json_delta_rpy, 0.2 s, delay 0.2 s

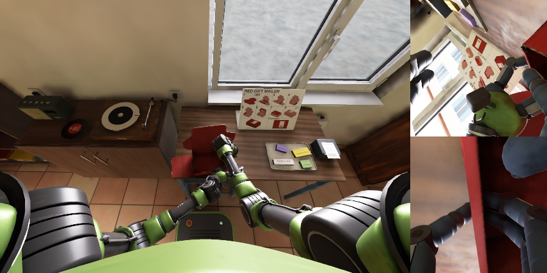R 497 -149 39, 0 0 -100, -14 99 0, 4, tips 0 -10 143, 12 11 145, -12 11 145. L 403 -162 130, 51 -80 -31, 51 58 -64, 99, tips 0 59 146, 12 -58 147, -12 -57 147. Base. Head 0 58. Camera 102 0 946, 53 0 -85, 0 -100 0

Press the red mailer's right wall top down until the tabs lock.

{"right": {"grip": 0.00, "thumb": {"thumb_x": 0.0, "thumb_y": -1.2, "thumb_z": 0.1}, "index": {"index_x": 0.0, "index_y": 2.1, "index_z": 1.1}, "middle": {"middle_x": 0.0, "middle_y": 2.0, "middle_z": 1.1}}, "left": {"position": {"x": 1.2, "y": -1.9, "z": -6.4}}}
